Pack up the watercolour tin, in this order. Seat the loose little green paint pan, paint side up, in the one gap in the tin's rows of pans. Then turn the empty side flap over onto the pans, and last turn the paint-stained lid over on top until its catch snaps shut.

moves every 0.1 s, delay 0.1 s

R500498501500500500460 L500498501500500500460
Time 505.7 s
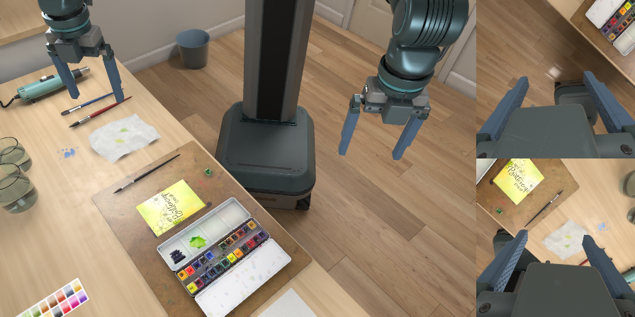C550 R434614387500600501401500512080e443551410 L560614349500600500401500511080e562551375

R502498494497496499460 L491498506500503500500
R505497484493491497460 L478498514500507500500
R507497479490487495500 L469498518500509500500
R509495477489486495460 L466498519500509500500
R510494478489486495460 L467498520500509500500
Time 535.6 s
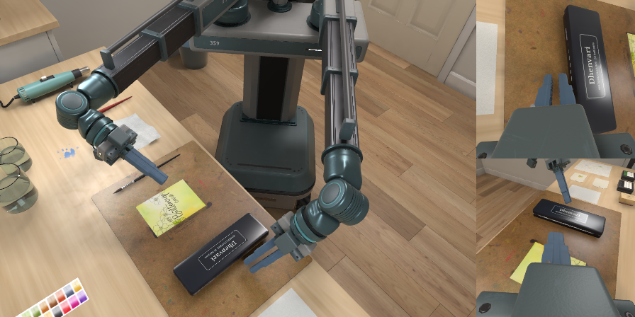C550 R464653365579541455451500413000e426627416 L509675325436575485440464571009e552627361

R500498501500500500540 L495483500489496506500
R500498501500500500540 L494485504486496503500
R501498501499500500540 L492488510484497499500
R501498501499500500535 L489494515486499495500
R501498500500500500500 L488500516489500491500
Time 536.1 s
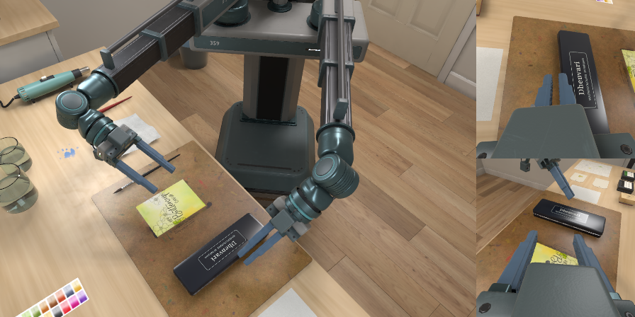C550 R464653366579541455451500413059e426627416 L505668327434565463437478574009e551627376

L490505513491500489500
L493507509494500489500
L496507505498500492500
L499506501502500495500
L500505500503500497500
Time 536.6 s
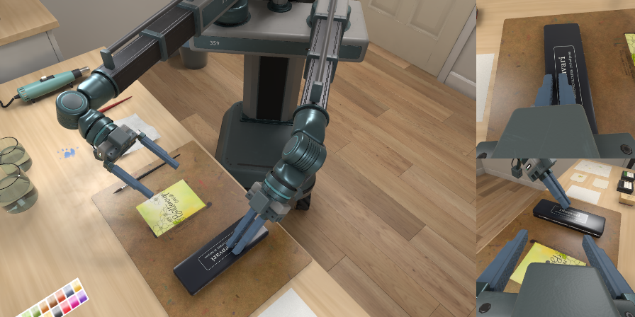C550 R464653365579541455451500413080e426627416 L500671333446570454435500576009e541627387

L501503501502500497500
hold
hold
L500501501
hold
hold
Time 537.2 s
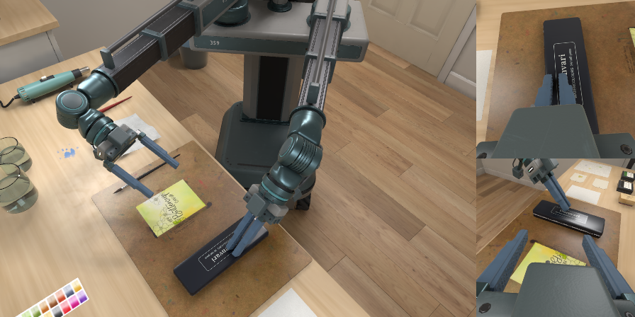C550 R464653365579541455451500413080e426627416 L500673332448573455435501576009e539627385

hold
hold
R501499501
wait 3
L501492501497500504540
L501483502494500508540
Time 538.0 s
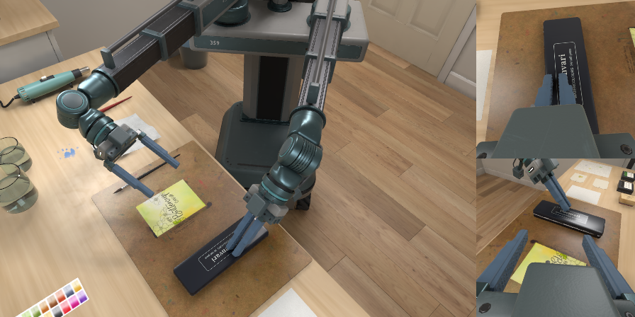C550 R464653366579541455451500413080e426627416 L500673332448573455435500576009e539627385

L502475503491500511540
L503471504490500512540
L507469506490500512540
L509469507490500512540
L511468510490500512540
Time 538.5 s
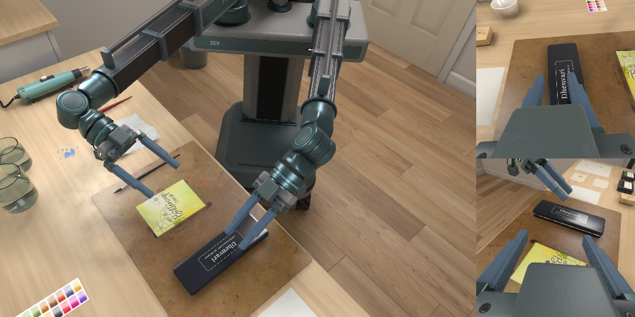C550 R464653365579541455451500413080e426627416 L502661334436554445435500576040e547627393

L513471511491500510500
L509482507494500506500
hold
L500497500
hold
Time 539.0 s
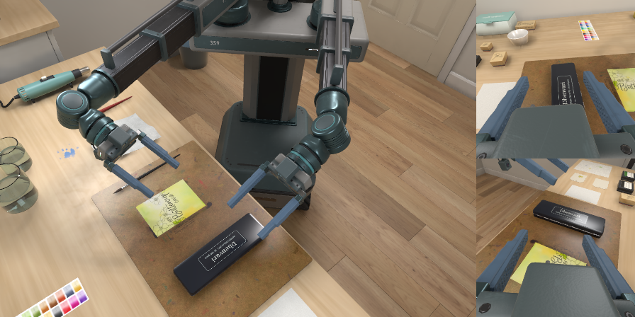C550 R464653365579541455451500413080e426627416 L506651337429537440435500576080e555627401

R500498501
hold
hold
hold
hold
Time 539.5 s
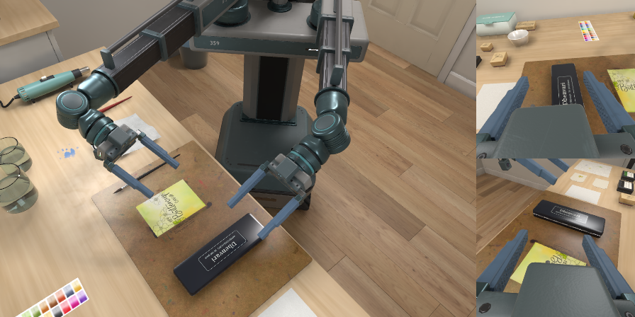C550 R464653365579541455451500413080e426627416 L506650337429537440435500576080e555627401

hold
hold
hold
hold
hold
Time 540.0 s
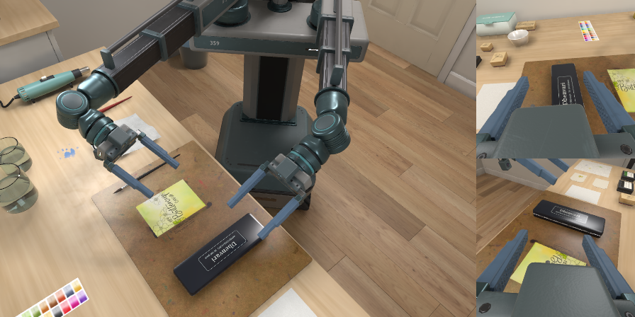C550 R464653365579541455451500413080e426627416 L506651337429537440435500576080e555627401

done
